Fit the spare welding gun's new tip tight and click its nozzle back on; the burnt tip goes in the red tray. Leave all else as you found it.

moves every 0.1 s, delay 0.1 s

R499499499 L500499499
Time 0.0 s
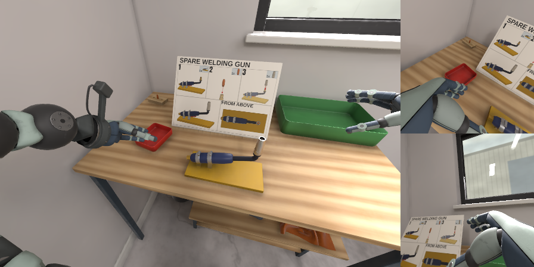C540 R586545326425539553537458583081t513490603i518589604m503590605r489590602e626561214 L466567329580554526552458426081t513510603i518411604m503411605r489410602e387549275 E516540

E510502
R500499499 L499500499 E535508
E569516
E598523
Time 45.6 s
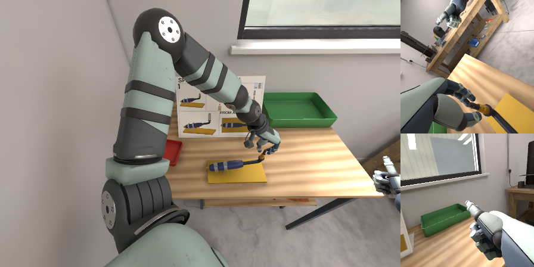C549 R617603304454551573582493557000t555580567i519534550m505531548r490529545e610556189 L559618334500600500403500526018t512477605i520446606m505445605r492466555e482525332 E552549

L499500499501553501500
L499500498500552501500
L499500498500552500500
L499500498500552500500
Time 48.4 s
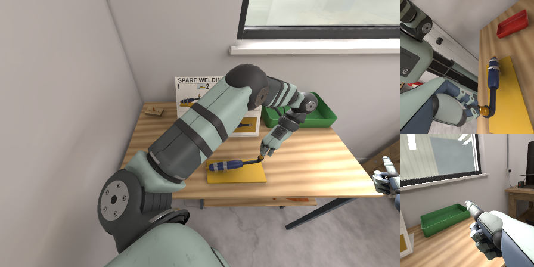C549 R617603304454551573582493557000t555580567i519534550m505531548r490529545e609556189 L559619335500600500570500572002t511470605i520457606m505454605r492466555e521542320 E552549

L498499500499448499500m499504498
L498499500499448499500t505490497i499504498m499506497r500500498
L499499500499448499500t505490497i499503498r500500498
L499499500500448500500t505489497r500500498
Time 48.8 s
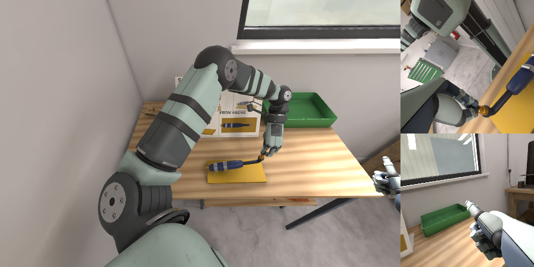C549 R617603304454551573582493557000t555580567i519534550m505531548r490529545e609556189 L559619334500600500491500600000t510469604i520458605m505454605r492466551e503536331 E552549

L499499501500448500500t505488496i498504498r500500498e460486510
L499499501500447499500t506489497i499503499r500500498
L499499501500447499500t506489496i498504498r500499498
L499499501500448499500t506488496m500506497r500499498
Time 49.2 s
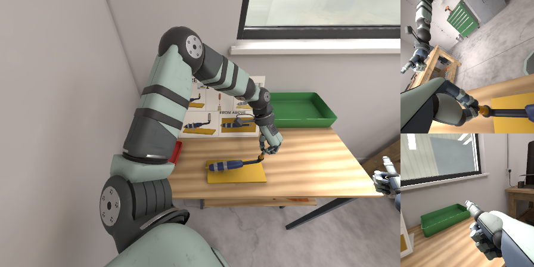C549 R617603304454551573582493557000t555580567i519534550m505531548r490529545e609556189 L559619334500600500430500572000t511468604i520457606m505454605r492466549e490531334 E552549

L499499501500448499500i498505498
L499499501500448499500r500499499
L499498501500447499500
L499498501500448499500
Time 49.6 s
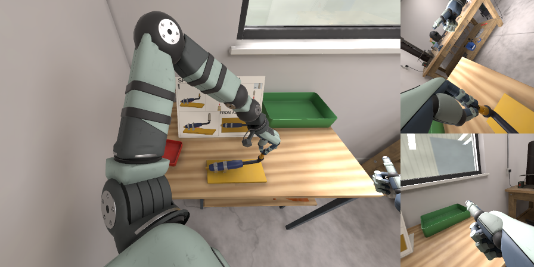C549 R617603304454551573582493557000t555580567i519534550m505531548r490529545e609556189 L559619334500600500400500504000t511468604i520457606m505454605r492465548e481525332 E552549

L500498500500449499500
L500498500499450500500
L500498500499450499500t505489496r500499499
L499499499500450499500t505491497i499504498m500504498
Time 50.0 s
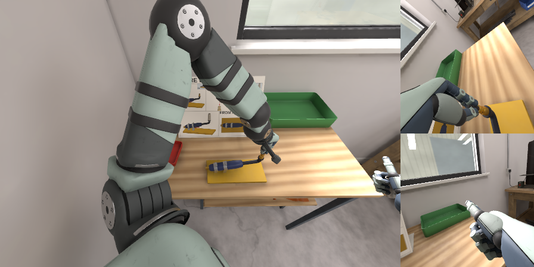C549 R617603304454551573582493557000t555580567i519534550m505531548r490529545e609556189 L559619334499600499424499435000t511468604i520457606m505454605r492464547e492517320 E552549

L499499499500448499500
L499499499499447499500
L499499499499447499500t506489497m499505498
L499499499499447500500t506488496i498504498m499505497
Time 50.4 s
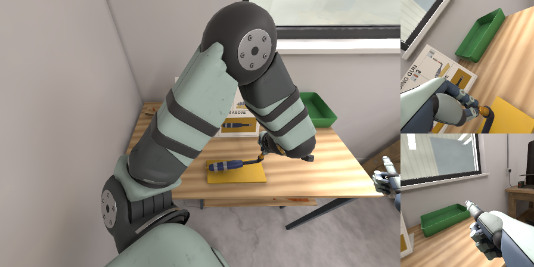C549 R617603304454551573582493557000t555580567i519534550m505531548r490529545e609556189 L559619335500600500489500401001t511469604i520457606m505454605r492464546e511518304 E552549

L499499499499447500500t506487496i498505498m499506497
L498499499499461499500
L498499499500482499500
hold
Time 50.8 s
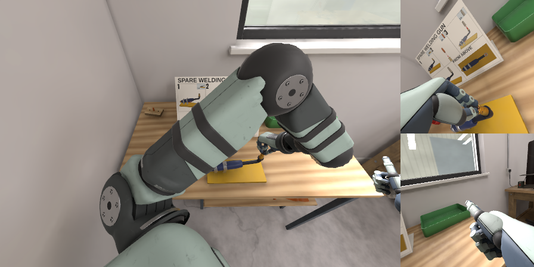C549 R617603304454551573582493557000t555580567i519534550m505531548r490529545e609556189 L559618334500600500552500414000t512468604i520457606m504455605r492464546e523527298 E552549

L498499499500500500500
hold
Lt505488496m500505497
L498499499499503500500t503494498i499503499m500502499
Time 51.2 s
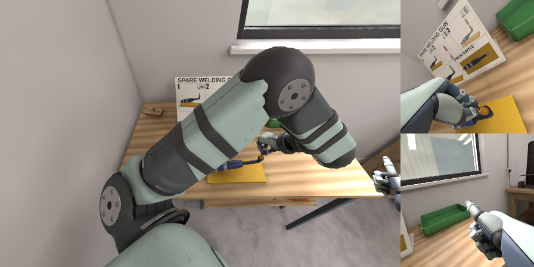C549 R617603304454551573582493557000t555580567i519534550m505531548r490529545e609556189 L559618334500600501552501415000t512468604i520457606m504455605r492464546e524527298 E552549

L498499499499507500500t500501500i500499500m500500501
L498499499500521500500m500499500
L498499500500539500500t500501500i500499500
L498499500500550500500m500499500
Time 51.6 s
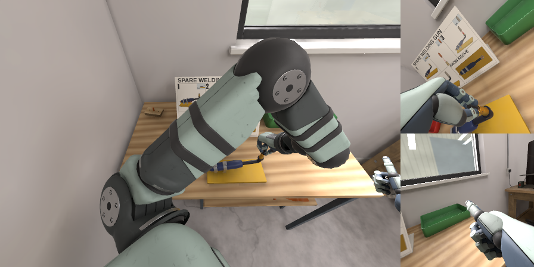C549 R617603304454551573582493557000t555580567i519534550m505531548r490529545e609556189 L559618334500600501533501406002t511470605i520456606m504454605r492464546e522525298 E552549

L498499500500553500500t500501500i500498501m500498500e467482521
L498499500501554500500t501505500i500491501m500494500r500500501
L498500500501554500500t501508499i499489498m500489499r500501504
L497500501500553500500t501506500i499488496m501491500r500503505
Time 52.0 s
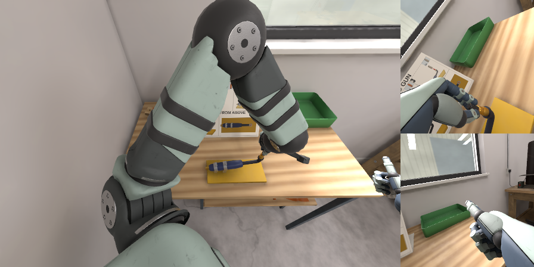C549 R617603304454551573582493557000t555580567i519534550m505531548r490529545e609556189 L559619335499600500457500410009t512473605i520452607m504450605r492464547e508517306 E552549

L498499501500552500500t501502500i500492498m501497500r500502506e454503537
L498499501501552500500i501497500
L498499501501553500500t500499500m500502500r500500503
L499500501501554500500i500502500r500500502
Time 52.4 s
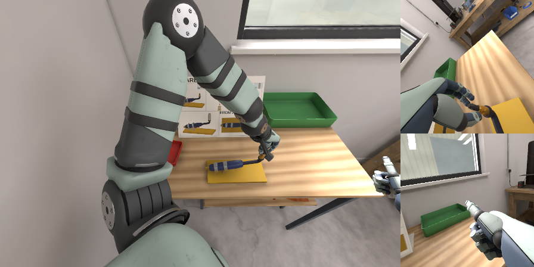C549 R617603304454551573582493557000t555580567i519534550m505531548r490529545e609556189 L559618334500600500406500465020t513477605i520444605m505444605r492466553e490517321 E552549

L499500501501554500500
L499500500501555500500r500500501
L499500499501555501500
L499500498501554501500
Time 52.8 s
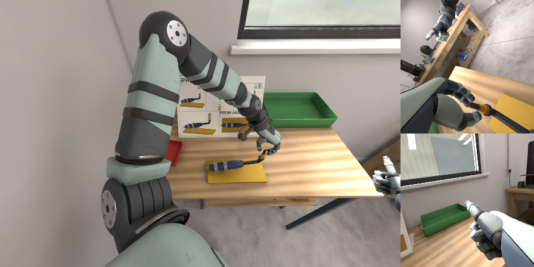C549 R617603304454551573582493557000t555580567i519534550m505531548r490529545e609556189 L559618334500600500409500542019t512476604i520445605m505445605r492466555e483525331 E552549

L499499498500554501500
L499499498500554501500
L499500498500554501500
L499500498500554501500
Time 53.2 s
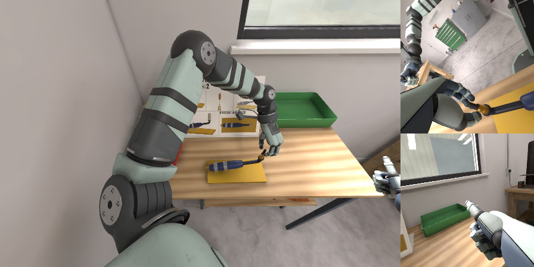C549 R617603304454551573582493557000t555580567i519534550m505531548r490529545e609556189 L559618335500600500476500597019t512476605i520445605m505445605r492466555e500534331 E552549

L498500498501553500500
L498499498501553500500
L498499498501553501500
L499499498501554501500
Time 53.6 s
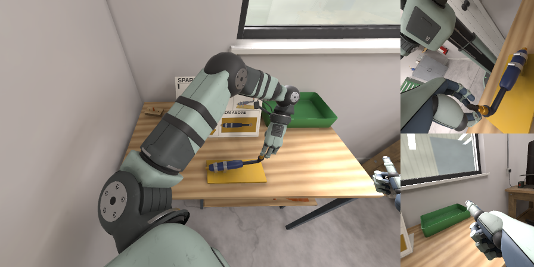C549 R617603304454551573582493557000t555580567i519534550m505531548r490529545e609556189 L559618335501600500543500590019t512476605i520445605m505445605r492466555e512540327 E552549

L499499498501554501500
L499499498500541501500e524504474
L498499498500520501500
hold
